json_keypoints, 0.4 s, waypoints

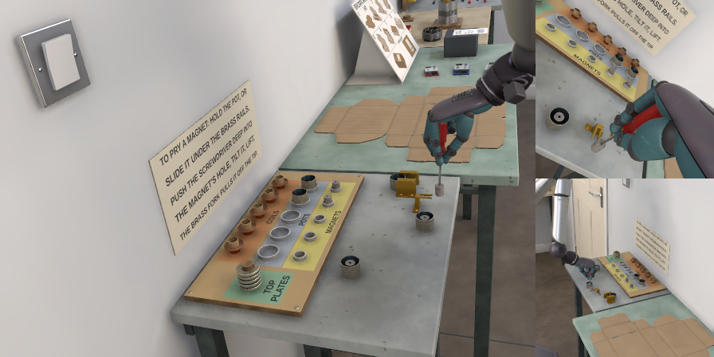R 413 -156 100, 17 1 -99, 98 9 17, 0, tips 16 44 123, 26 51 126, 7 49 124, -10 43 55, -22 42 50. Base. Camera 242 772 554, 46 -77 -44, -88 -44 -15
{"arm": {"points": [393.2, -157.2, 218.4, 403.3, -156.6, 98.5, 422.9, -154.8, 101.8], "thumb": [15.5, 43.7, 123.3], "index": [25.6, 50.7, 125.6], "middle": [7.3, 48.9, 123.7], "ring": [-9.8, 42.9, 55.5], "little": [-21.9, 41.7, 50.5]}, "base": [0.0, 0.0, 0.000]}

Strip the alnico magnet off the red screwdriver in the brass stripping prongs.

{"arm": {"points": [399.5, -151.2, 191.8, 409.6, -150.2, 71.8, 429.2, -148.4, 75.2], "thumb": [17.5, 60.7, 116.3], "index": [20.6, 40.8, 121.6], "middle": [5.5, 40.9, 119.3], "ring": [-10.0, 42.7, 55.6], "little": [-21.5, 41.7, 50.5]}, "base": [0.2, 0.0, 0.000]}
